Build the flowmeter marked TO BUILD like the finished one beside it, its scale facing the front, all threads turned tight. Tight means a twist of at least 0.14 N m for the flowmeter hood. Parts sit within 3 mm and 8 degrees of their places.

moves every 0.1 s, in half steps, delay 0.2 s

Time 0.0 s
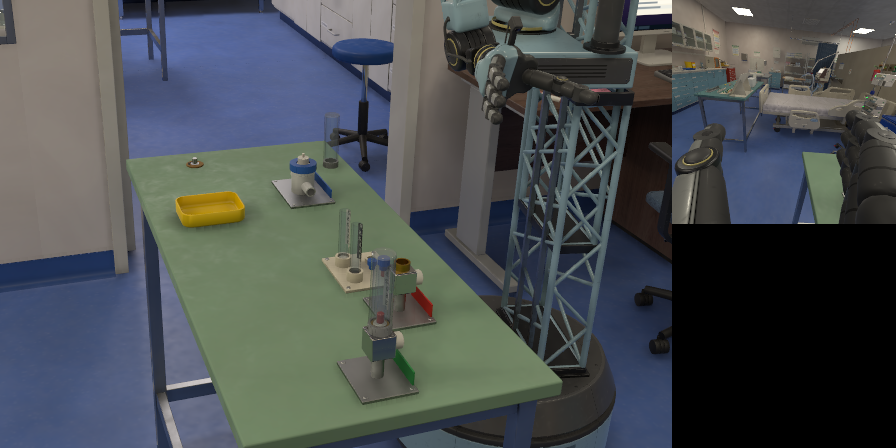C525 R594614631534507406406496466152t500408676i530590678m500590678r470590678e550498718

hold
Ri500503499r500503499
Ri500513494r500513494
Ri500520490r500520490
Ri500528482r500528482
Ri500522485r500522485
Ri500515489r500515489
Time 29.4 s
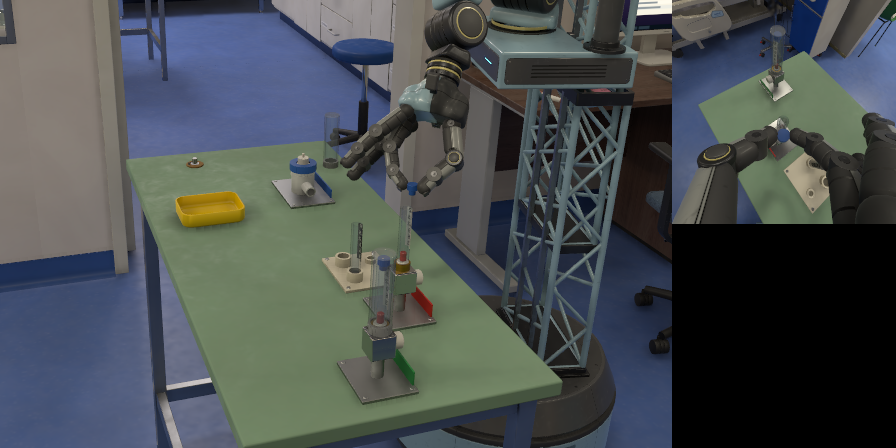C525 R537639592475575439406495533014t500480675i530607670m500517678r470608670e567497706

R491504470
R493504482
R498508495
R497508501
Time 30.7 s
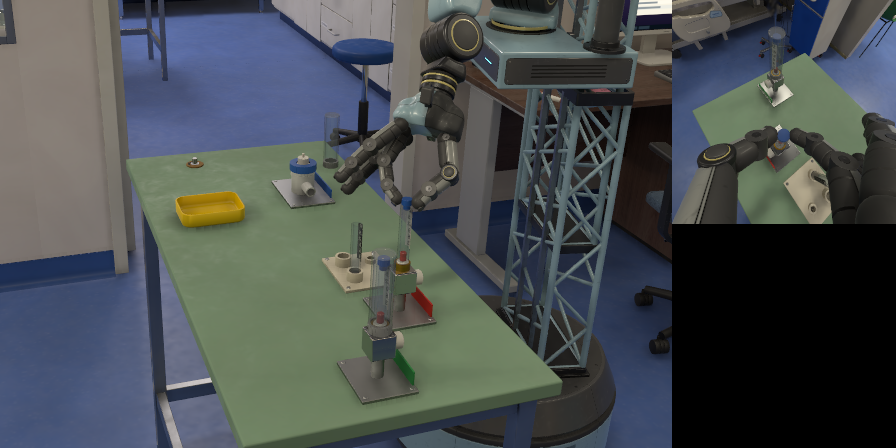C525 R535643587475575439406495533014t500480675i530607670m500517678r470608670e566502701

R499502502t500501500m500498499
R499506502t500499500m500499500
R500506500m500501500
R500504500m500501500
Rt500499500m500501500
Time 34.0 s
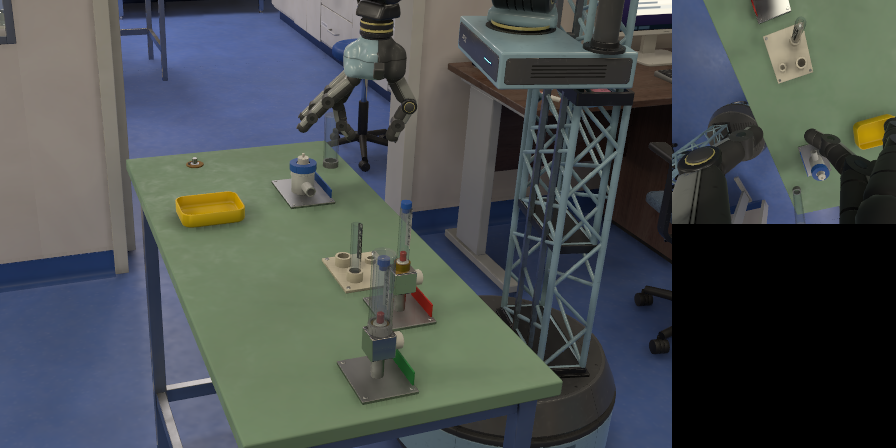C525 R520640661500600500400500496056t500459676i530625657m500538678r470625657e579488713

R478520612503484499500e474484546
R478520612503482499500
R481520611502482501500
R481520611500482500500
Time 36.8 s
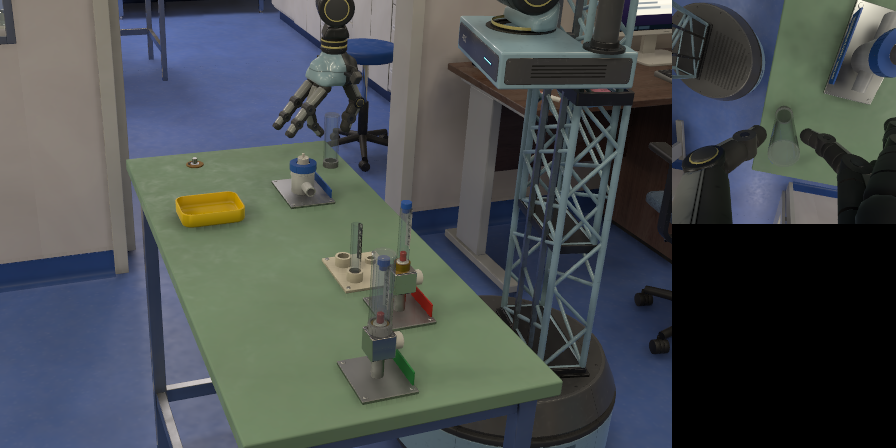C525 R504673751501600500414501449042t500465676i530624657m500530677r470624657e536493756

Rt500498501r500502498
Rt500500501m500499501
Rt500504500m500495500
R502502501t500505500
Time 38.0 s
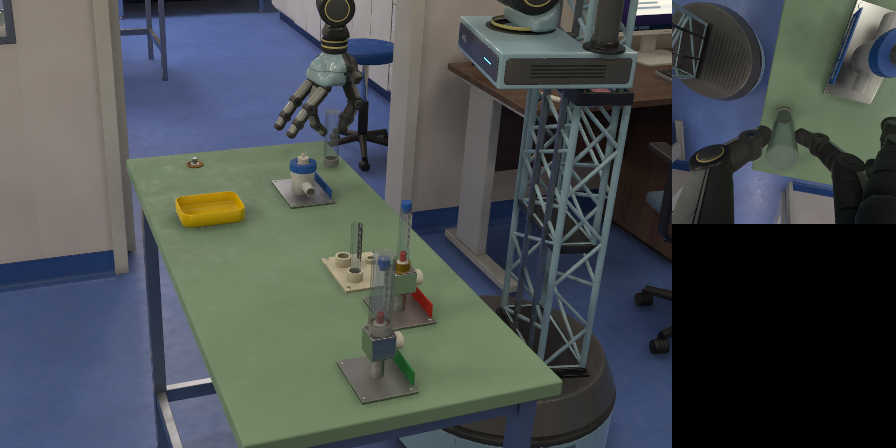C525 R505667751500600500415500447028t500472675i530619661m500524677r470619662e540490756

R498396499500476500500i500492506m500475490r500492506e595440521
R500388500500472500500t500516495i500492505r500492505e601442532
R500386500500470500500i500492505r500492505
R501386494500468500500i500492505m500475491r500492505
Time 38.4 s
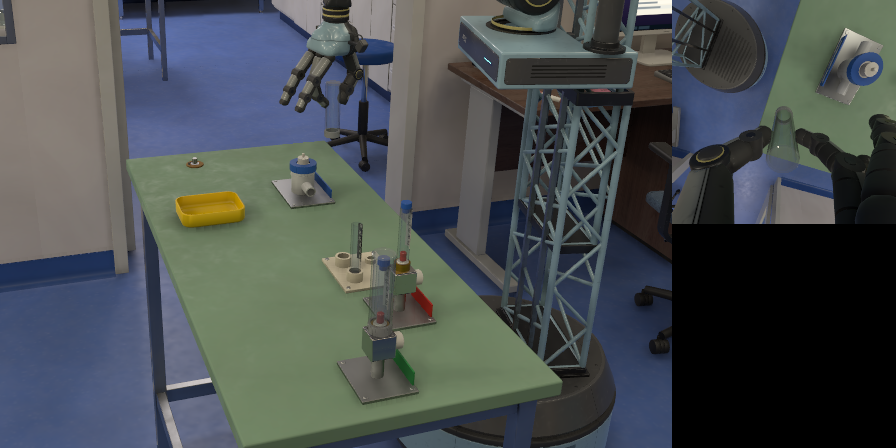C525 R504648751500600500424500435028t500472675i530611668m500524677r470610668e559478760

R503390477501466498500t500515495i500492505m500476491r500492505
R506396459501462498500i500492505r500492504
R508414434501462498500i500492504r500494503
R511436413501462498500m500477491r500496502
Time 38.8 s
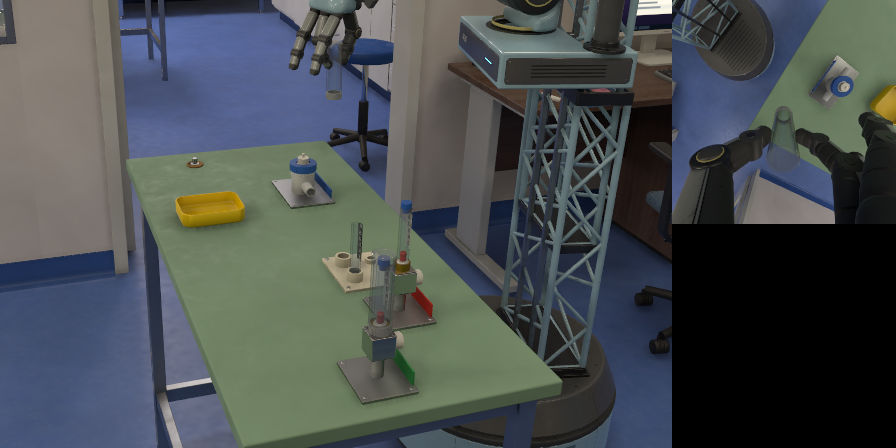C525 R505626747500600500442500418028t500473675i530601673m500524678r470601674e579470767

R512462396501464498500r500496502
R513480388500468500500i500498501
R516492385500470500500t500514495
R516496385498472499500
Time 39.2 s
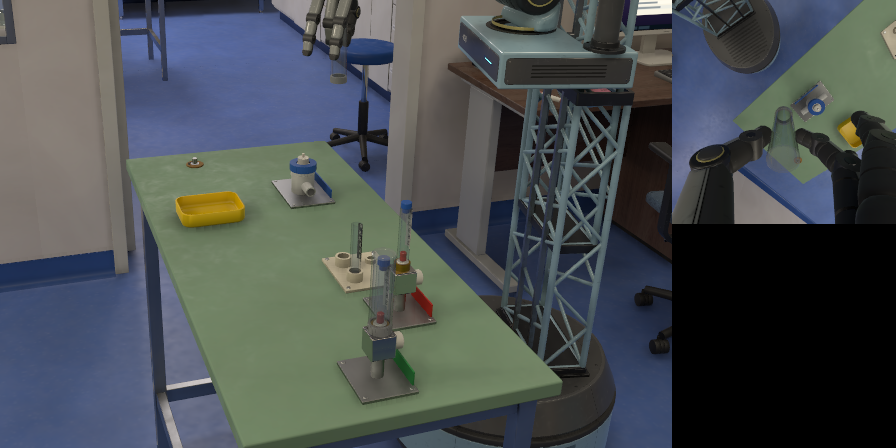C525 R508616727500600501465501406028t500473675i530596676m500524678r470595676e584469765

R516500385498474499500
R516502385498474499500
R516500385498472499500
R516500385498472499500
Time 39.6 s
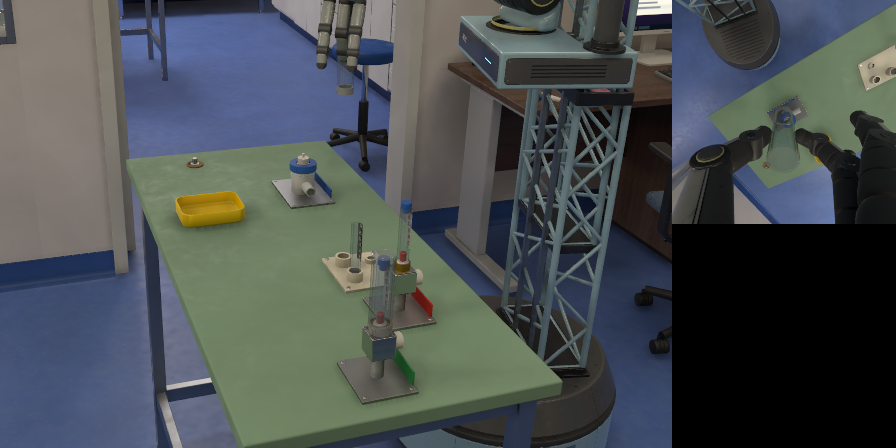C525 R511616703500600501484501401028t500473675i530595676m500524678r470595676e580471757

R515500387498472499500
R518500386497472501500
R517500388499472502500
R517500388500474500500
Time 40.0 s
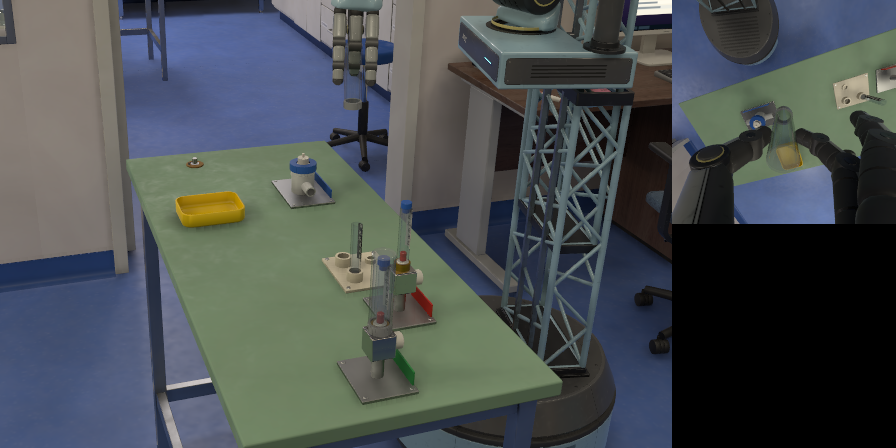C525 R515616680500600501504501400028t500473675i530595676m500524678r470595677e573475748

R515500387498474499500
R515502387498472499500e477528440
R515500387497472501500
R518500386499472502500
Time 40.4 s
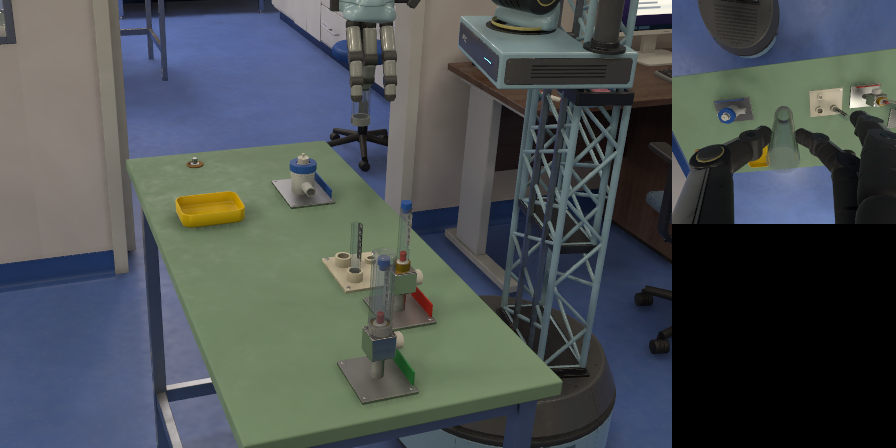C525 R518616656500600501524501403028t500473675i530595676m500524678r470595677e568480736

R516500385499472502500
R517500388498472499500
R515500387498474499500
R515500387498474499500
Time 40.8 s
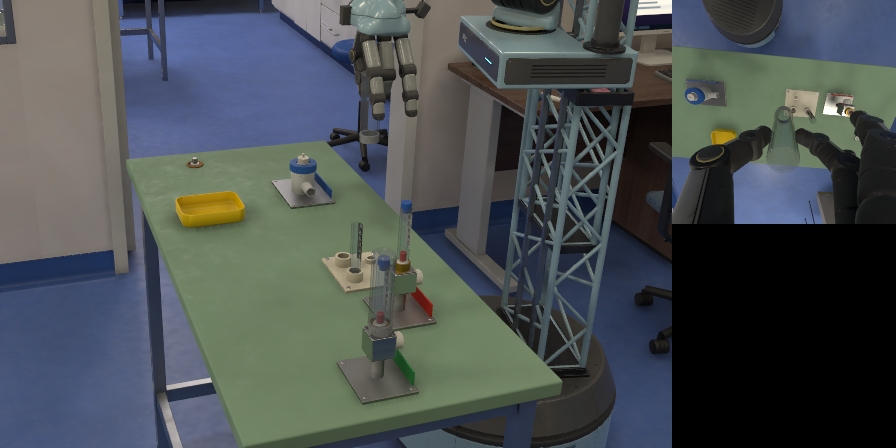C525 R522616630500600501545501411028t500473675i530595676m500524678r470595677e563488723

R517500388497472501500
R517500388497472501500
R518500386499472502500
R516502385499472502500
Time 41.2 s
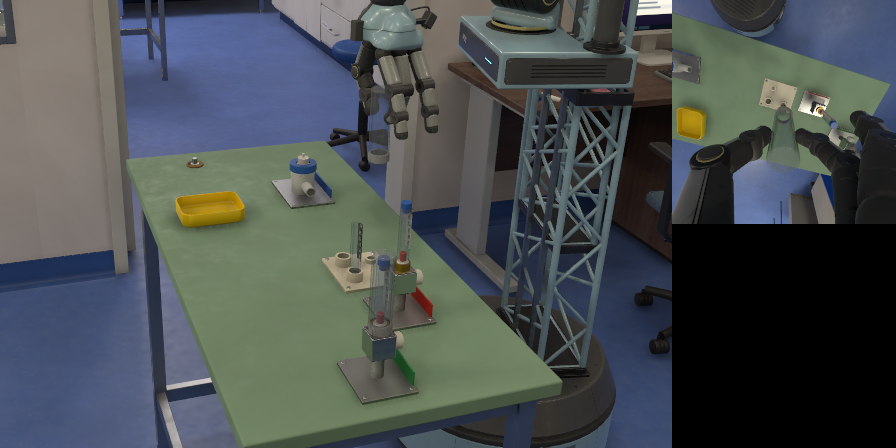C525 R525615606500600501561500421028t500473675i530595676m500524678r470595677e559499709

R518502386497472501500
R517502394498474499500
R512508420498480499500
R507518447499488502500
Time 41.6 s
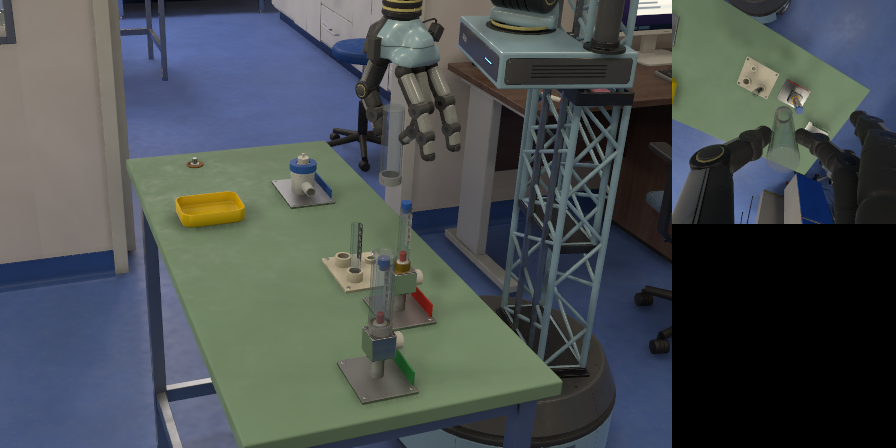C525 R528616586500600501574500433028t500473675i530595676m500524678r470595677e557515693

R504512476497494501500
hold
R499498502
hold
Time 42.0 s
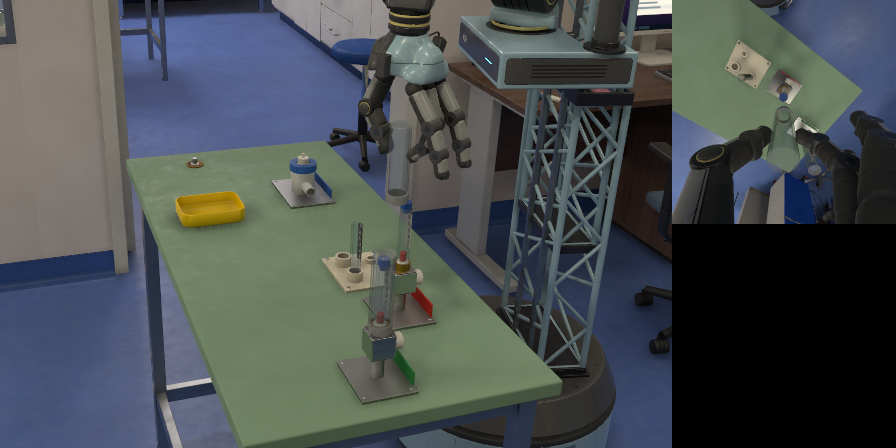C525 R529618579500600500578500437028t500473675i530595676m500524678r470595677e557522687

R503500503
R509500515
R516502529
R523504534
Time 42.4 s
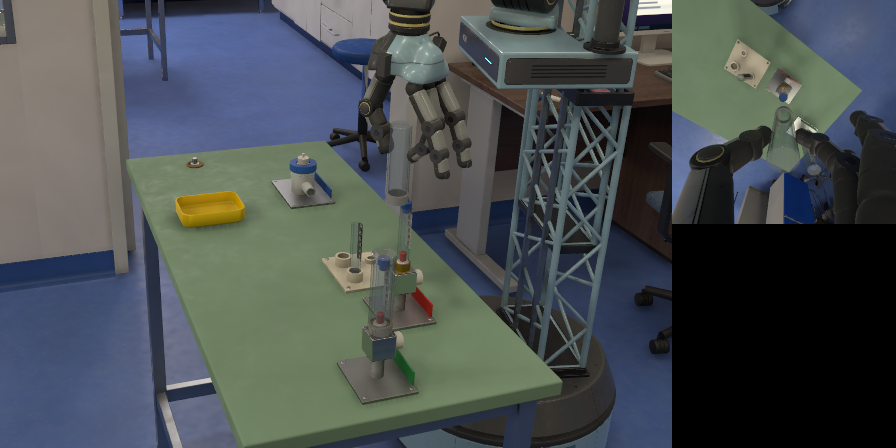C525 R530619580500600500578500437028t500473675i530595676m500524678r470595677e557520688

R522504531
R513506521
R505512509
R501520503
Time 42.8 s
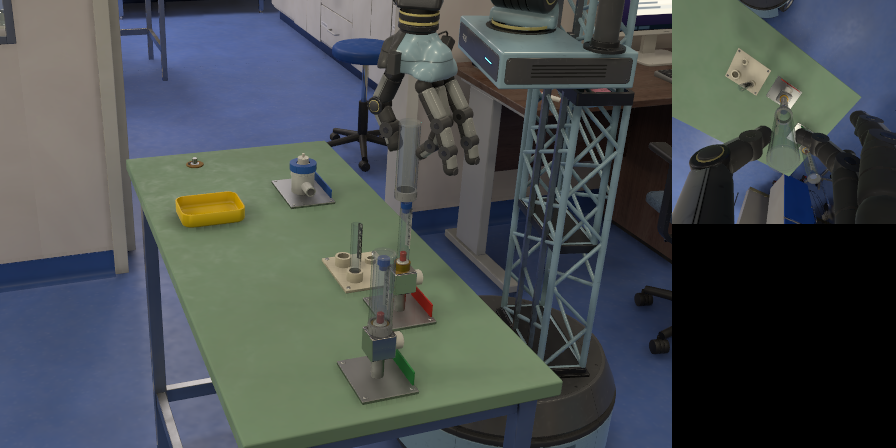C525 R534620586500600500578500437028t500473675i530595676m500524678r470595677e559514693

R500526500
R500532500
R500540500
R500550500
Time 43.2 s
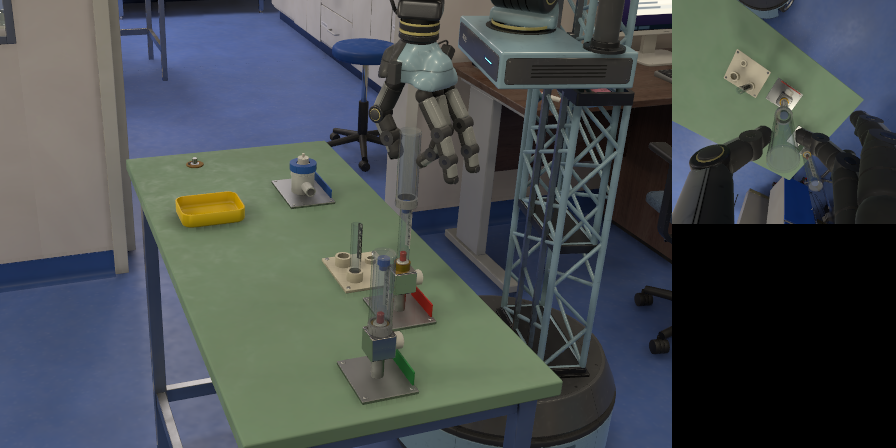C525 R534626586500600500578500437028t500473675i530595676m500524678r470595677e558516691

R500556500
R499558502
R499556502
R501552503
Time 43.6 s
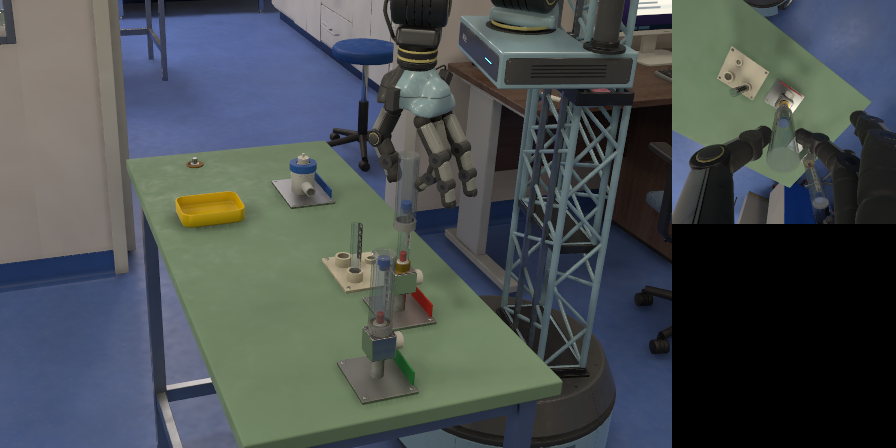C525 R534638585500600500578500437028t500473675i530595676m500524678r470595677e556520689

R500542500
R500522500
hold
hold
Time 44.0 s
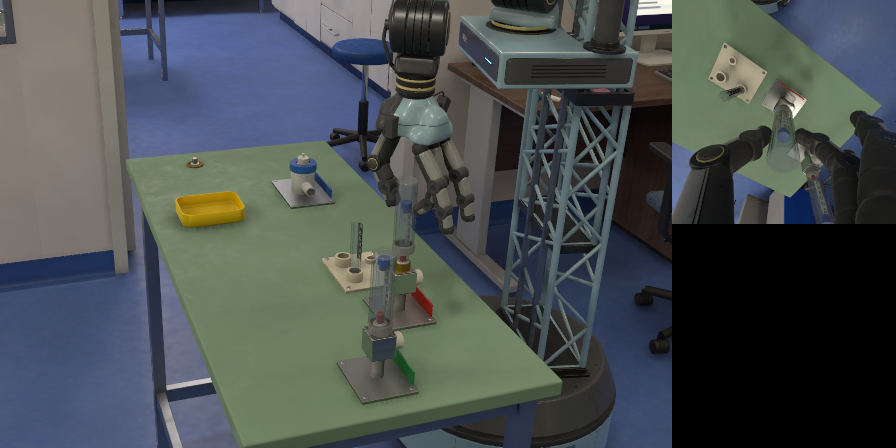C525 R534645585500600500578500437028t500473675i530595676m500524678r470595677e555524687

hold
R499500502
hold
hold
hold
